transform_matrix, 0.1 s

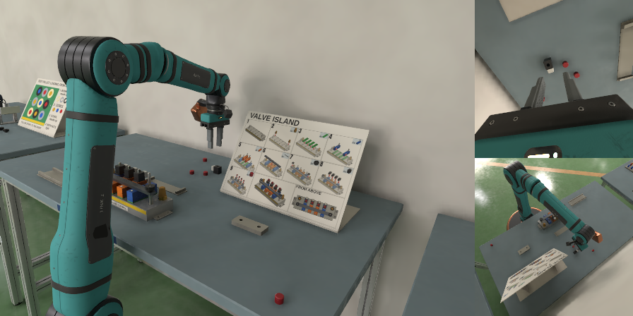R 713 -9 122, 0 1 -100, -95 31 0, 36. Camera -385 -568 469, 88 37 -31, 40 -92 4
matrix: -0.308 -0.951 -0.001 0.713 -0.951 0.308 0.011 -0.009 -0.010 0.004 -1.000 0.122; gripper: 0.036

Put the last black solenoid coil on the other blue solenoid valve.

matrix: -0.249 -0.968 0.002 0.725 -0.968 0.249 -0.003 -0.016 0.002 -0.003 -1.000 0.073
